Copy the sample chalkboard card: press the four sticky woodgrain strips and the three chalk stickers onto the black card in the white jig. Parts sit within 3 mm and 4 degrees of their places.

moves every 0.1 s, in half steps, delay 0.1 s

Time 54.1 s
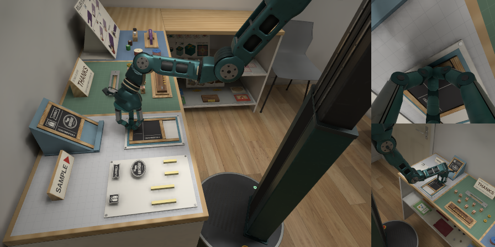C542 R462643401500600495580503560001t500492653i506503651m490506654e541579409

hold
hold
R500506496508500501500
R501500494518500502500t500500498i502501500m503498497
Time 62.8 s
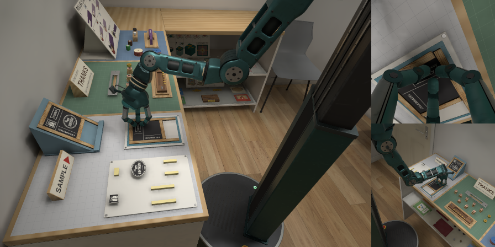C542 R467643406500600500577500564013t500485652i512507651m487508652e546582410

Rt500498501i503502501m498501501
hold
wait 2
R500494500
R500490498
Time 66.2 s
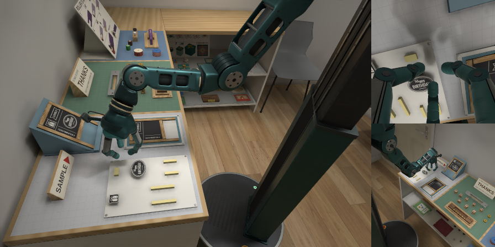C542 R463633360496600501554501584032t500476652i521512653m479512653e538577394

R497492395498480496500
R497494407498482496500
R499496423498484498500
R501496442498488500500
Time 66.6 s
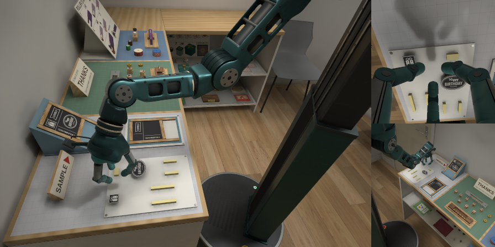C542 R463631339499600501542500591032t500476652i521512653m479512653e530569383

R499496458500490500500
R499498474
R500498484498496500500
R501500492
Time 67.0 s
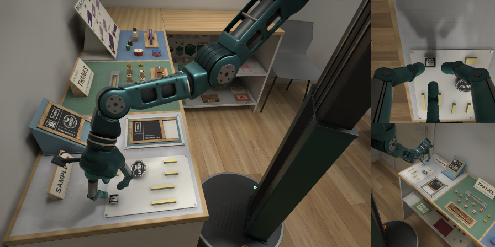C542 R463631329499600501535499594032t500476652i521512653m479512653e526564377

hold
hold
hold
R500504500
R500516500e498514498
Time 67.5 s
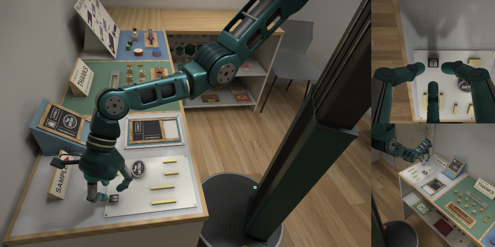C542 R463631328500600500534500594032t500476652i521512653m479512653e526563377

R500530500e498530500
R500538502e500540500
R500528500e500530500
R500512500e500514500
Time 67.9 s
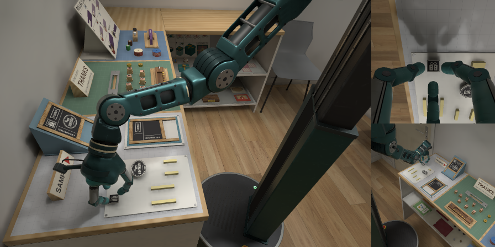C542 R463636328500600500534500594032t500476652i521512653m479512653e526568377

Re498502498
hold
hold
R500510502
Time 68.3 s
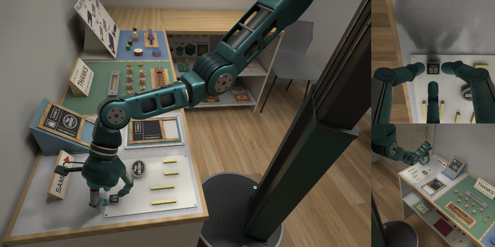C542 R463638328500600500534500594032t500476652i521512653m479512653e526570377

R500520502502502498500
R500522502
R498516500500500500500
R500510500
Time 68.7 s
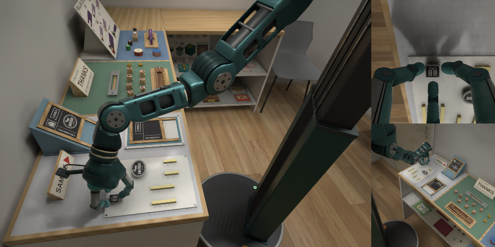C542 R463641328500600501535499594032t500476652i521512653m479512653e525568376

R500504500
hold
hold
Rt500505500i495497500m505497500
Rt500511500i490494500m510494500
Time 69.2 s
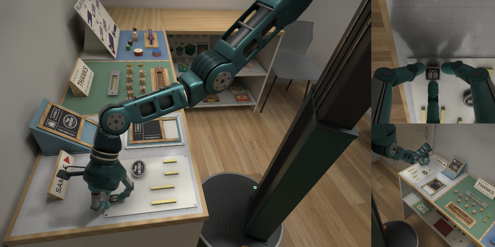C542 R463642328500600500535500594031t500476652i521512653m479512653e525568376

Rt500512500i489494500m511494500
Rt500501499i497498498m504498498
Rt500504498i493496496m508495496
R500506500i493496496
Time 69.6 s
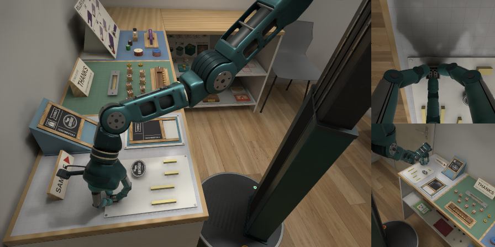C542 R463641328500600500535500594017t500484652i515509653m485508653e525568376

hold
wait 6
R500502500
R500496502
R499486508
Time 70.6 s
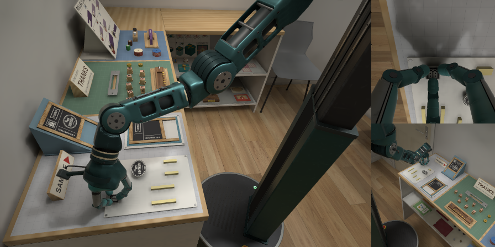C542 R463642328500600500535500594017t500484652i515509653m485508653e525568376

R501476524
R507472545
R510474570
R509480590
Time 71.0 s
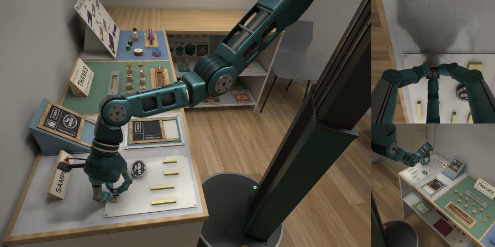C542 R463638333500600500535500594017t500484652i515509653m485508653e528572380

R510488602
R509494606
R511498606
R511502606
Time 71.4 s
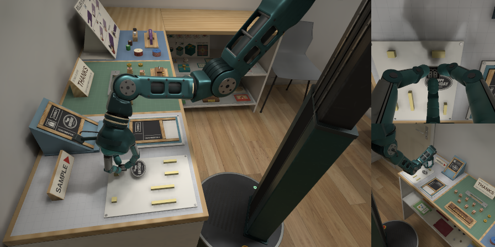C542 R465634352500600500535500594017t500484652i515509653m485508653e534580391

R511508606
R511512606
R511514596
R508516582
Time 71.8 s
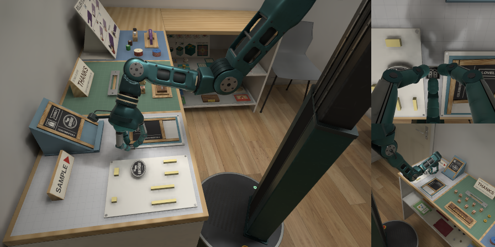C542 R468636374500600500535500594017t500484652i515509653m485508653e539585400

R507518563
R503518545
R503516529
R502514516
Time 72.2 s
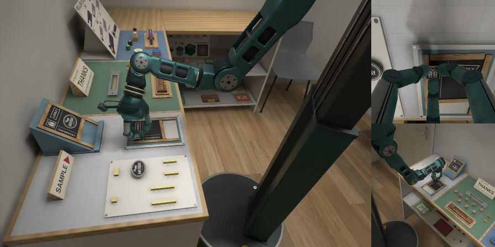C542 R469639388500600500535500594017t500484652i515509653m485508653e541586406

R501510506
hold
R500502500
hold
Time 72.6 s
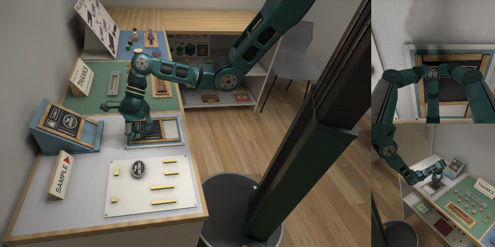C542 R469641390500600500535500594017t500484652i515509653m485508653e541586406

hold
R500504502500502500500
R500506502
R500510502
R500508500
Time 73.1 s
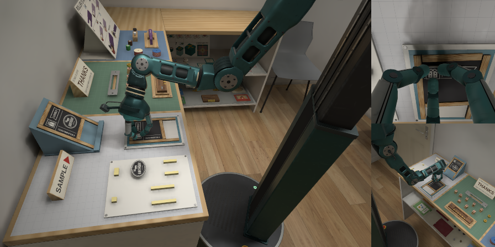C542 R469642390500600500536500593017t500484652i515509653m485508653e541586406

R500506500
hold
hold
hold
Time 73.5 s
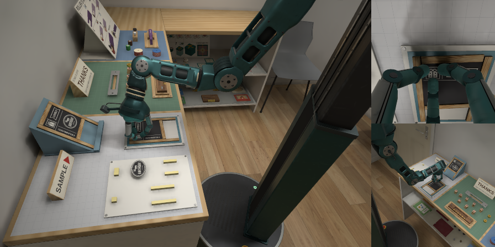C542 R469643390500600500536500593017t500484652i515509653m485508653e541586406

Rt500503498i494496497m506497497
Rt500501499i497498498m503498498
Rt500497500i501500499m499500499
Rt500496500i502501499m498501499
hold
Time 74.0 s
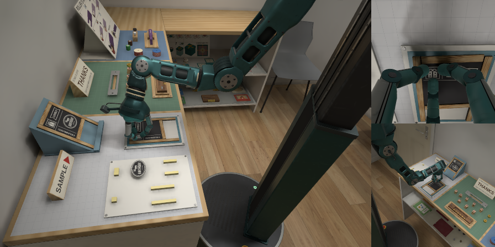C542 R469643390500600500536500593018t500483652i515509653m485508652e541586406

hold
hold
hold
R500496500t500499501
R500490500
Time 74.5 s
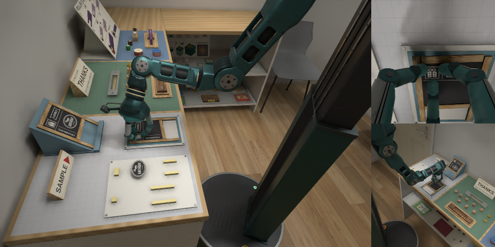C542 R469643390500600500536500593022t500481652i517510652m484510652e541586406

R498488500500500502500
R496492500500500504500
R492496497499500508500
R486498496499500510500
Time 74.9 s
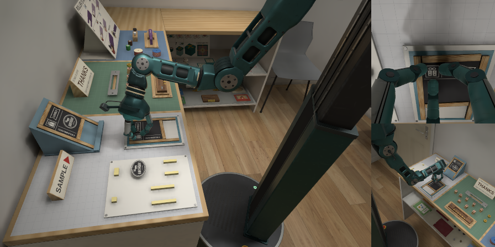C542 R469641390498600500536501593022t500480653i517510652m484510652e542586406

R484500496497500510500
R488502497497500508500
R494506499499500506500
R498512500
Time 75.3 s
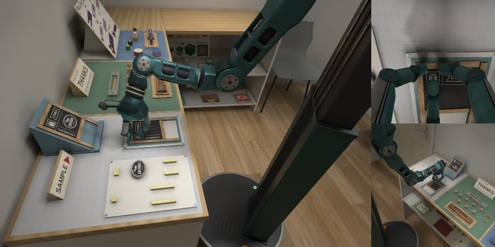C542 R466641389492600499535504593022t500480653i517510652m484510652e543587406

R500514500
R500514500
R500514500m499501501
Rt500501500m498501502
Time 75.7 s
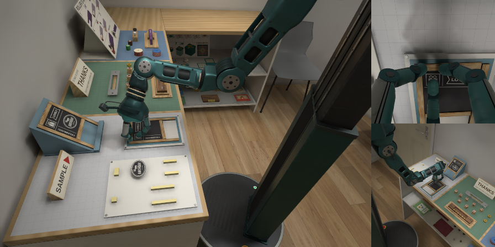C542 R466643390491600499535504593022t500480653i517510652m484509651e543587406

hold
Rt500501499
Rm498501503
R500506498t500494499i505503500m491505503
R500496496t500488500i512507500m484509503
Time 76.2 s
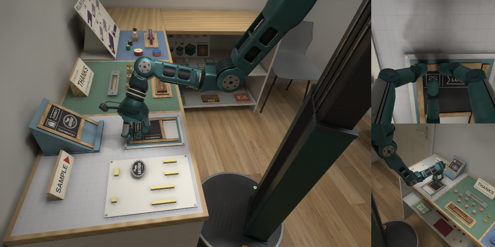C542 R466643389491600499536505593020t500481652i517510652m485509651e543587406

R504482482500500498500t500485500i514508500m477513502
R508468467i510506500m478513501
R515462445500500496500t500495500i505503500m491505500
R521464426501500494500m502499499
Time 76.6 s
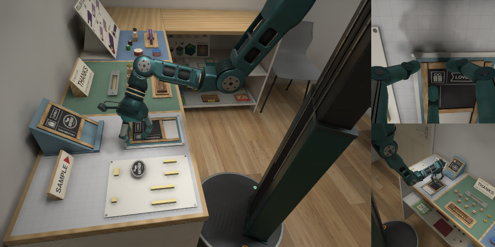C542 R466640386492600499536504593054t500467652i529517652m466519653e543587405

R525472410501500494500m506496499
R526482404501498494500
R523494410501498492500m503498500
R519502424501500494500
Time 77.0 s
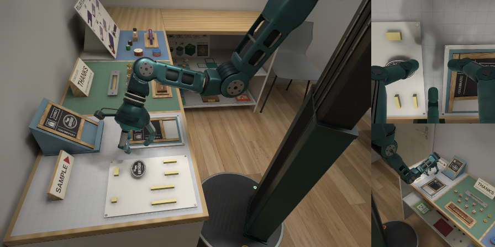C542 R471634369496600500535502594055t500465652i531518652m468518652e544587399

R515510441500500496500
R513514459
R507516475498500498500
R503514488
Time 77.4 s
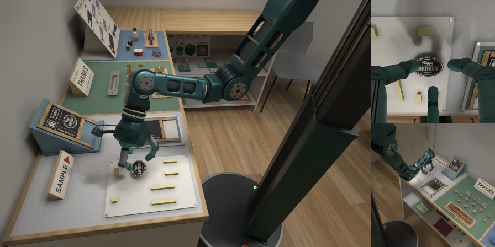C542 R475635356499600501535500594054t500465652i531518652m470518652e543586394

R500510496
hold
hold
R500500500
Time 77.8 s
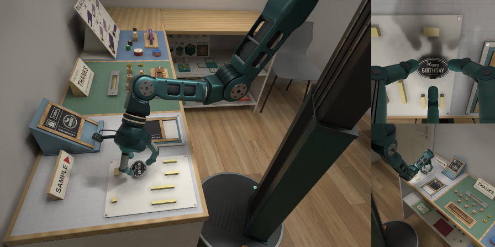C542 R475638355500600500535500594054t500465652i531518652m470517652e543586393

hold
R500506500
R500516500
R502522500
R502518500
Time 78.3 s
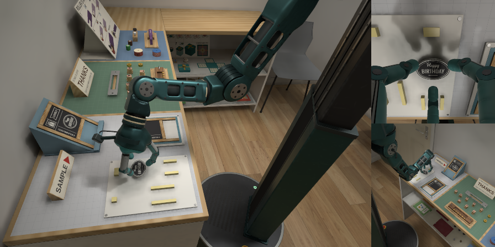C542 R475639355500600500535500594054t500465652i531518652m470517652e543586394

R502512500
R500508500
hold
hold
